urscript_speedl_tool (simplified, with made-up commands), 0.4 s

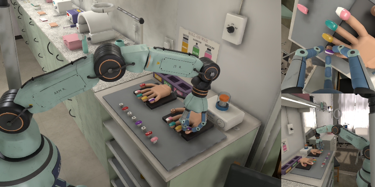R 191 663 709, -17 97 -14, 81 22 54, 28, tips 0 -22 147, 19 11 146, -19 11 147. Base. Camera 1619, 0 58 82, 100 1 0

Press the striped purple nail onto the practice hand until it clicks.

speedl(in_tool([-0.001, -0.014, -0.028, -0.52, 0.02, 0.01]), a=5)
rq_move(204)
set_thumb([0.000, 0.000, 0.000])
set_index([0.000, 0.000, 0.000])
set_middle([0.000, 0.000, 0.000])
set_base([0.000, 0.000, 0.000])
